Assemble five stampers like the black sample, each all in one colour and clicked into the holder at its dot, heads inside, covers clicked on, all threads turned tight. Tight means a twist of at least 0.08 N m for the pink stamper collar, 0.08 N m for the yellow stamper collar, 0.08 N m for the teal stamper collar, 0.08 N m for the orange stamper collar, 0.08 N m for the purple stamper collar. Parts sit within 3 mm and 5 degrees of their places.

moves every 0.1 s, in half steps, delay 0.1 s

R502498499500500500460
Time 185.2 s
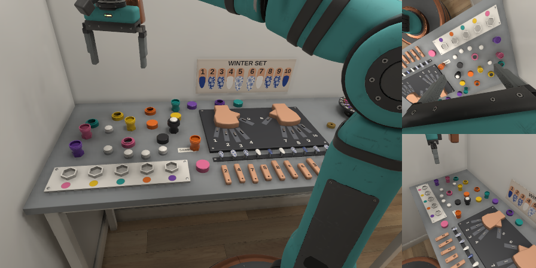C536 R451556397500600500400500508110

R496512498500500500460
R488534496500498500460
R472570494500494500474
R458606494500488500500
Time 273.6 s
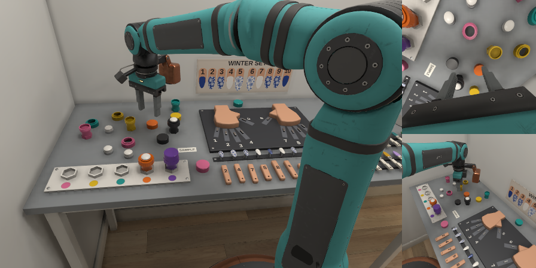C536 R461609429500600500409500541057

R498580553503448501500
R499556524501472502500
hold
R501512502500496500500
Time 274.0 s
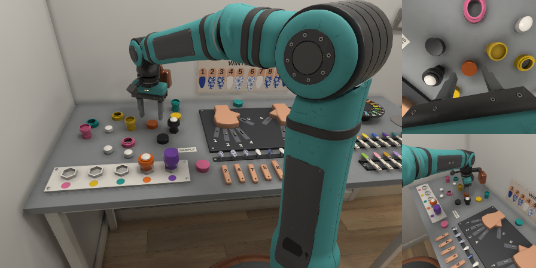C536 R461619436500600500402500519057

hold
hold
hold
R501508497
R502520496
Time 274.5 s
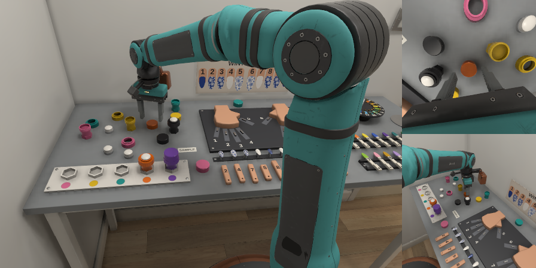C536 R461620436500600500402500518057

R502530496
R503532498
R502526499
R502520499
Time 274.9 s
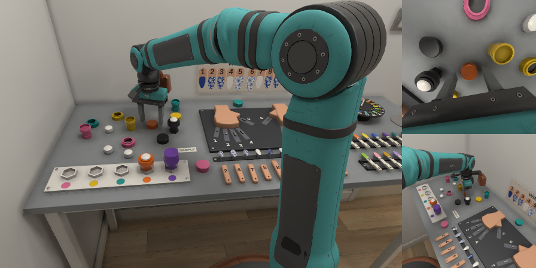C536 R461624436500600500402500518057

hold
hold
hold
R501498497500500500460
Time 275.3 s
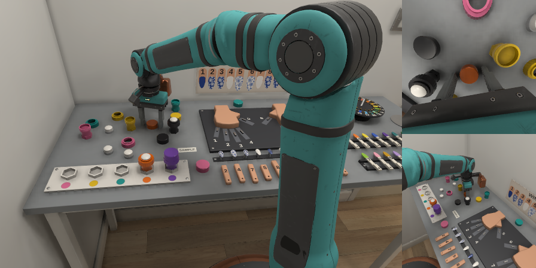C536 R461627436500600500402500519057

R501498497500500500460
R501498497500500500460
R502496499501500502460
hold
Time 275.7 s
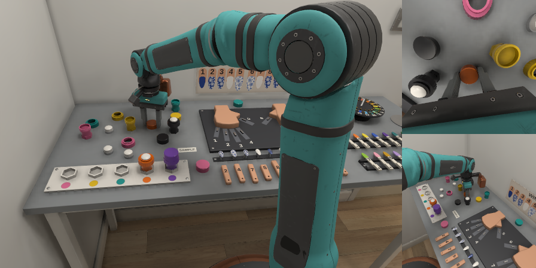C536 R461627436500600500402500519040

hold
hold
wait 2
R502474496
R502450489
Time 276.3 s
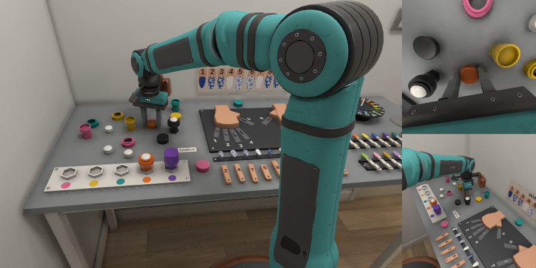C536 R461627436499600500402499518040

R505418466
R507402436
R510402401
R513414371
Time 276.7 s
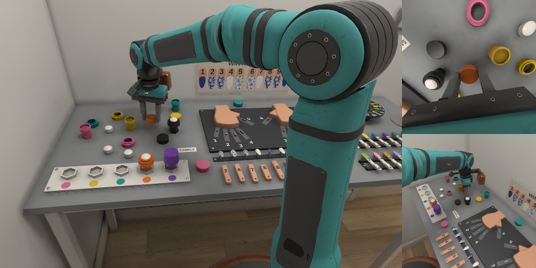C536 R461616431499600500402499519040

R515440348499498498500
R516464338
R517482333
R517492333
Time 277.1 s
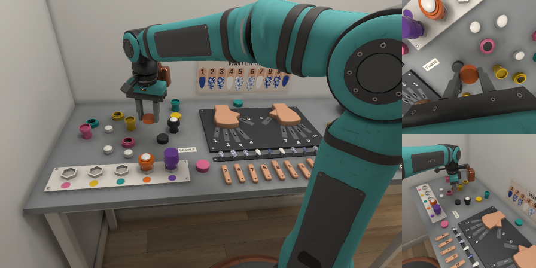C536 R463607408500600501402500518040

R518500342
R516504357
R513512390
R508516424
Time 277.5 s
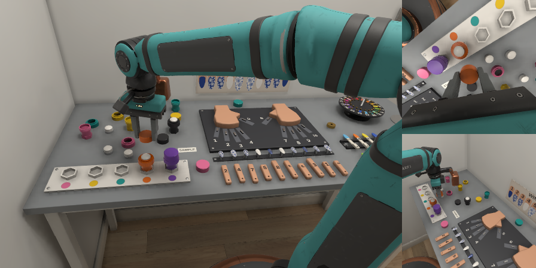C536 R465607385500600501402500518040

R505514456
hold
hold
hold
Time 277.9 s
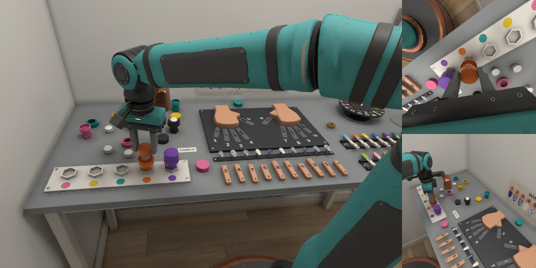C536 R466609378500600500402500518040

hold
R501510497
R501520497
R501524497
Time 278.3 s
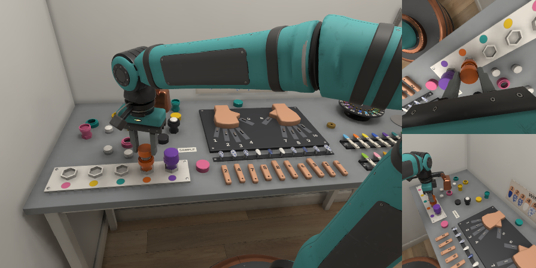C536 R466610378500600500402500518040

R502524499
R502524499
R502524499
R502524499
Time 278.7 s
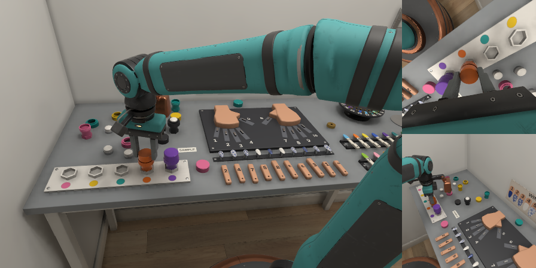C536 R466614378500600500402500518040

R502524499
R502526499
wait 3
R502516499
R502508499
R502500499
R502494499
hold
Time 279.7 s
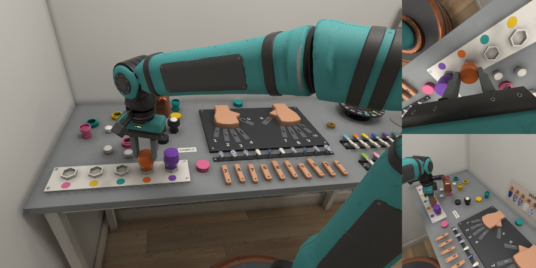C536 R466614378500600500402500518040

hold
hold
R502494499500500500514
hold
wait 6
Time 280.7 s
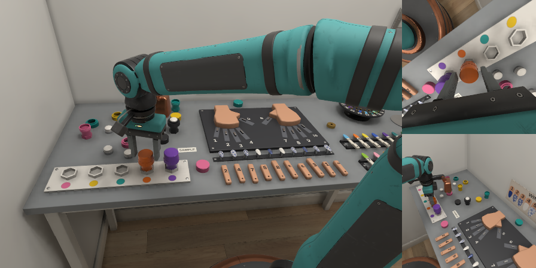C536 R466613378500600500402500518054

R502494499
R504478510500496500500
R507460529500488500500
R514456574500466500500
R520462617500442500500
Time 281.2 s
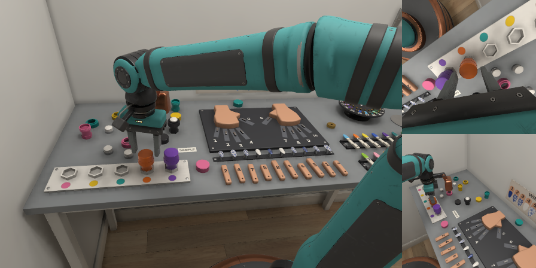C536 R467609382500600500401500512054

R525474655501416502500
R528482674500398500500
R531488679503386501500
R530492678503380501500
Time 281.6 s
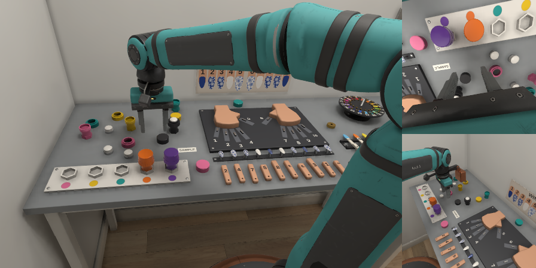C536 R470606406500600499407499465054

R531496675503378501500
R529500676503376501500
R530504680502376499500
R531510682502378499500
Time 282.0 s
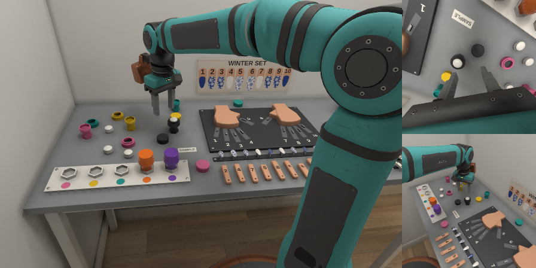C536 R474606434500600500447500415054

R530518678502388499500
R530526666501402502500
R524534631501426502500
R518542591501452502500
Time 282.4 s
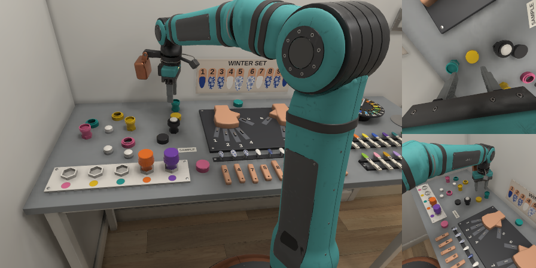C536 R478609460500600499500499400054

R511536550502474499500
hold
R503510508
hold
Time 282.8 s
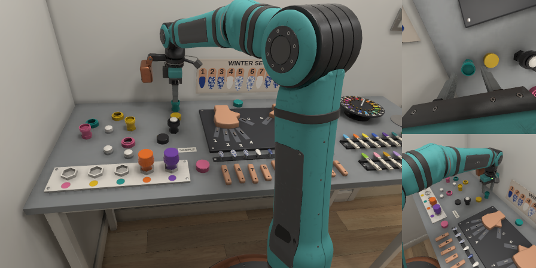C536 R479614466500600500511500401054

R502500499
hold
hold
R502504499
R502516499
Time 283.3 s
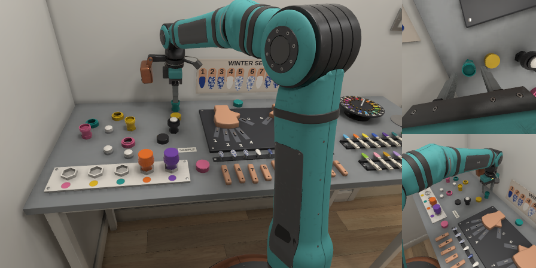C536 R479615467500600500511500401054

R502528499
R502534496
R502532496
R502524496
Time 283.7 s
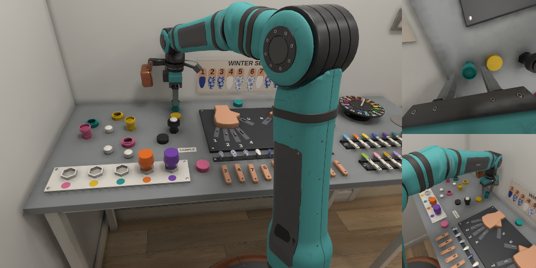C536 R479620466500600500511500401054

R502514499
R502506499
hold
R502498499500500500460
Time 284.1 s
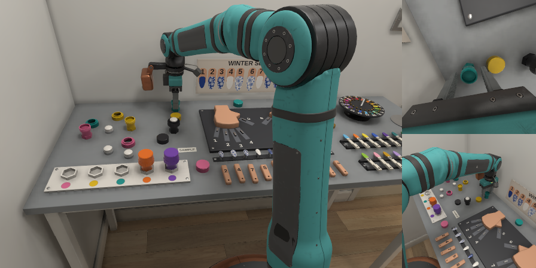C536 R479622466500600500511500401054

R501498497500500500460
R501496497500500500460
R501498497501500502490
R502498499501500502490
